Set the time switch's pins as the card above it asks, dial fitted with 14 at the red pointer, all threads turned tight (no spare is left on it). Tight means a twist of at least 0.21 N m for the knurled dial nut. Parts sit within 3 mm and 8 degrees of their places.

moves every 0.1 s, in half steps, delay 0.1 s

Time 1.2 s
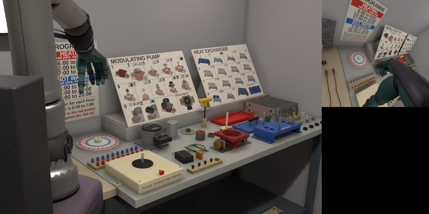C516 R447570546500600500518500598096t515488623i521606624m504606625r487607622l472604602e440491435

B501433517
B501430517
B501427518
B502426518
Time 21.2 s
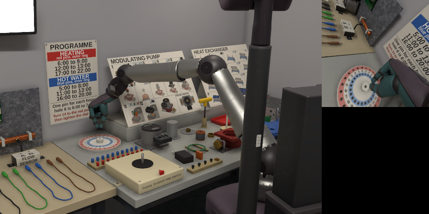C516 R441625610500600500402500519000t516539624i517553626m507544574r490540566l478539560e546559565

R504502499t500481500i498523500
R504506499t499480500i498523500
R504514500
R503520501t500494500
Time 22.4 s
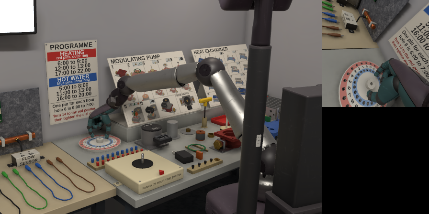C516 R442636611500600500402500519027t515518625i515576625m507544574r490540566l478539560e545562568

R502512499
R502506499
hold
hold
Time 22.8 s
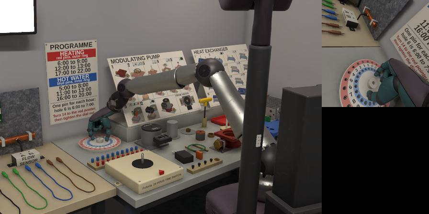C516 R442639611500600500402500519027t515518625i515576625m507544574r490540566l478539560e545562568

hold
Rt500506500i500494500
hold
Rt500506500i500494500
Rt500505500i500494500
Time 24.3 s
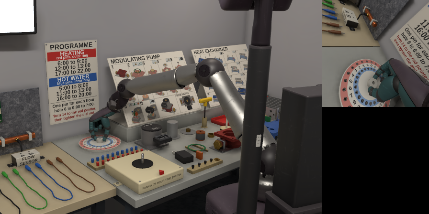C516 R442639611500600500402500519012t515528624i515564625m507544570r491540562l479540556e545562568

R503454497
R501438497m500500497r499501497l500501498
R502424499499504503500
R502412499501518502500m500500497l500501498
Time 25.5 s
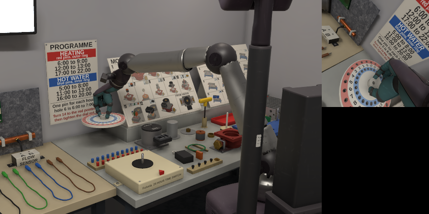C516 R447611602500600500416500555012t515528624i515564625m507545563r490543556l478542551e550546545

R556496426500546500500
R556496426500548500500
R555496424500548500500
R555496424500548500500
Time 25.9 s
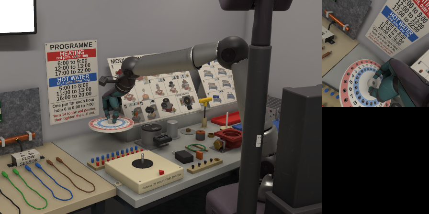C516 R458611588499600500438500578012t515528624i515564625m507545563r490543556l478542551e556540531

R555498424500546500500
R553498425499546498500
R553498425499548498500
R552496423499548498500
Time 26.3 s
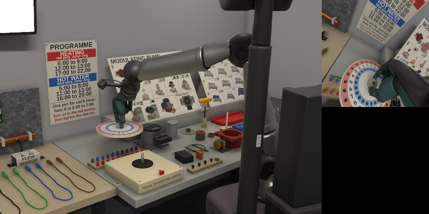C516 R467611575499600500462500592012t515528624i515564625m507545563r490543556l478542551e563537523

R554496422500548500500
R554498422500548500500
R555498424499548498500
R555500424499546498500t504522493
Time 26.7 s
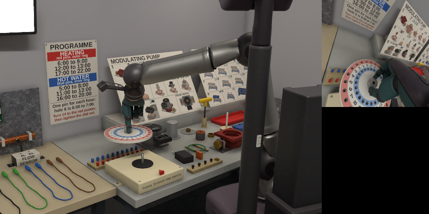C516 R476611562499600500489500599012t515528624i515564625m507545563r490543556l478542551e567536519

R553502425499546498500
R548508429499546498500
R542516440499548498500
R529526457499548498500
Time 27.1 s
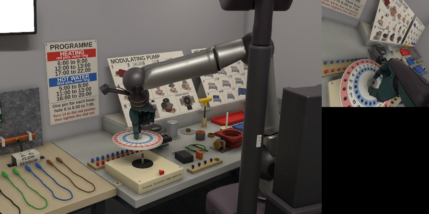C516 R484611551499600501514499599012t516528624i515564625m507545563r490543556l478542551e569535517

R518530474499544498500
R510524488497530499500
R505516496
R504508499
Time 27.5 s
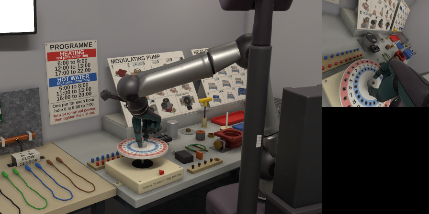C516 R488616543500600501541499591012t516528624i515564625m507545563r490543556l478542551e564537516

hold
R502500499500500500500
hold
hold
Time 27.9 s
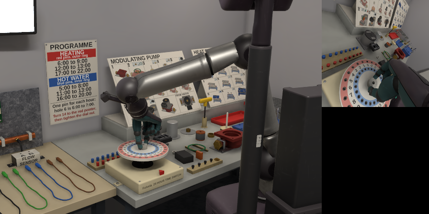C516 R489617543500600500543500590012t516528624i515564625m507545563r490543556l478542551e563537516

hold
hold
hold
R501498502
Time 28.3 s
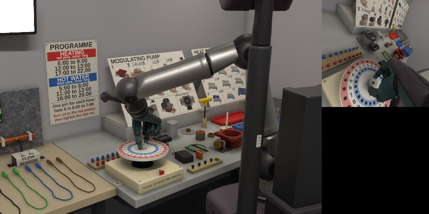C516 R489617543500600500543500590012t516528624i515564625m507545563r490543556l478542551e563537516

hold
hold
hold
hold
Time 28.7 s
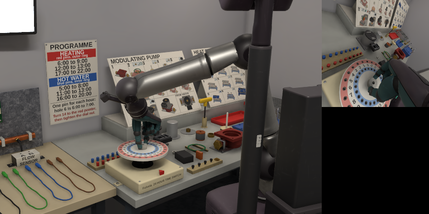C516 R488617544500600500543500590012t516528624i515564625m507545563r490543556l478542551e563537516

R502500499t502521493i504479492
R501504497500504500500
R503506497
R501504497
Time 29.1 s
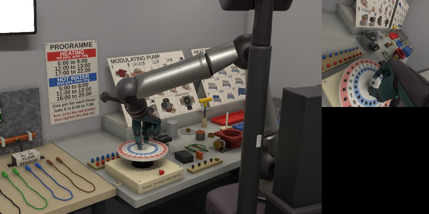C516 R488618544500600500544500590012t516528624i516564625m507545563r490543556l478542551e562537516

R502502499501502502500
R502506499
R502510499
R504512499
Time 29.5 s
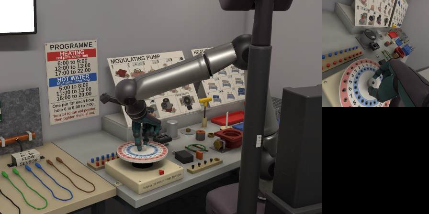C516 R488619543500600500545500589012t516528624i516564625m507545563r490543556l478542551e562537516

R504512499
R502512499
R502512499
R502512499
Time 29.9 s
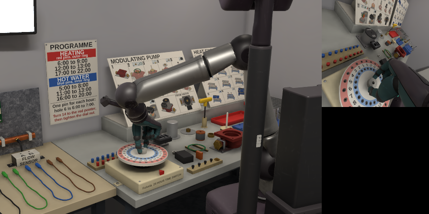C516 R488621543500600501545500589012t516528624i516564625m507545563r490543556l478542551e561537515

R503512501
R503512501
R503512501
R502514499
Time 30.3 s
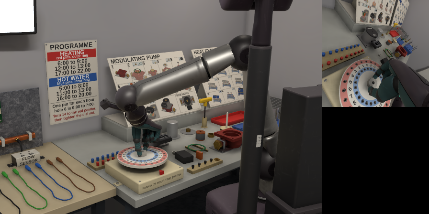C516 R488624543499600501545500589012t516528624i516564625m507545563r490543556l478542551e560538515

R502512499
R502512499
R502512499
R502512499
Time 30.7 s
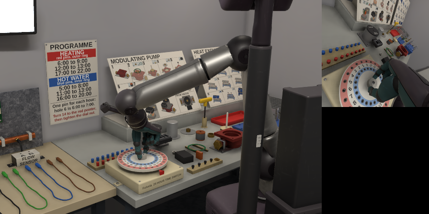C516 R488626543500600501545500589012t516528624i516564625m507545563r490543556l478542551e559538515

R502510499
hold
hold
hold
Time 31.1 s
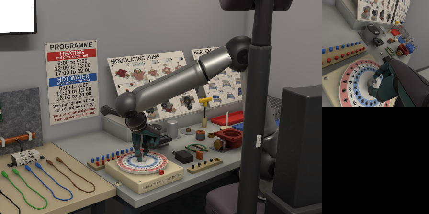C516 R488628543499600501545500589013t516527624i516565626m507545563r490543556l478542551e558538515

Rt502512497i501488497
Rt500501500i500499500
Rt500498500i500502500
Rt500496500i500504500
Rt500494500i500506500m500499502r500499502l500500501
R503500501i500506500m500499505r500498504
Rt499498500i499504500m499500506r500497505l501498505
Rm499500506r500499506l500499503
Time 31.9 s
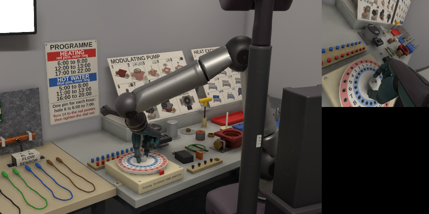C516 R488629543500600501545500589021t516521624i516571626m507544566r490542558l478542552e558538515

R502496499m500500505l501498504
R502490499m500500502r500500504l501498503
R502480499m500500502l501499503
R502468499m500500502r500500502
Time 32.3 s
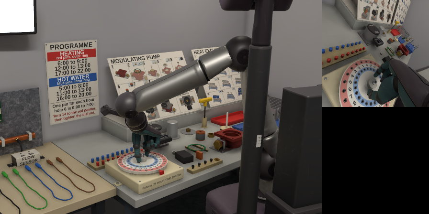C516 R488628543500600501545500589023t515521624i515573626m506544572r490541564l479539557e558538515

R498458501500494500500
R491452503500478500500m500500501l500500501
R480458510500466500500
R467470514500458500500
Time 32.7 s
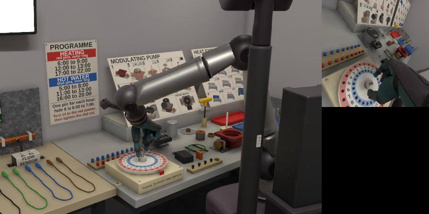C516 R488622543500600500542500591022t515521624i515573626m506544574r490541566l479539559e561537516

R454484519500456500500
R446492522500454500500
R444496523500454500500
R446498522500454500500
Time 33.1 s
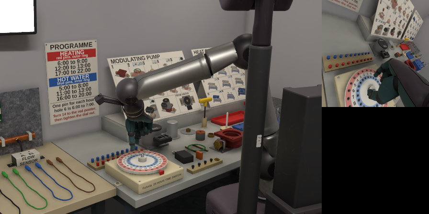C516 R480618546500600500517500599022t515521624i515573626m506544574r490541566l479539559e562537517

R446498522500454500500
R446498522501456502500
R444500523501456502500
R444500523501456502500
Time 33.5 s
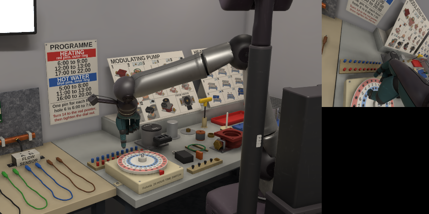C516 R471618550501600500490500599022t515521624i515573626m506544574r490541566l479539559e560538518

R444498523500454500500
R446498522500454500500
R446498522501454502500
R446498522501456502500
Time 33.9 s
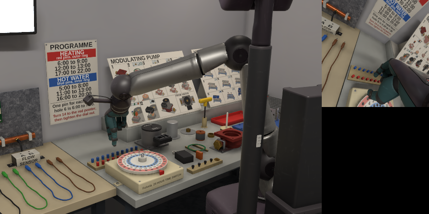C516 R461618554501600500464500593022t515521624i515573626m506544574r490541566l479539559e557539520

R447500524501456502500
R446504522498456501500
R450512521498454501500
R454522519501454502500
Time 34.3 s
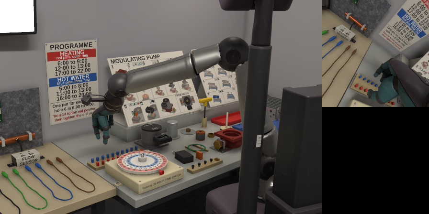C516 R451619558501600500440500580022t515521624i515573626m506544574r490541566l479539559e554540524

R465536515501456502500
R478548508501456502500
R489552504500456500500
R496548501500454500500
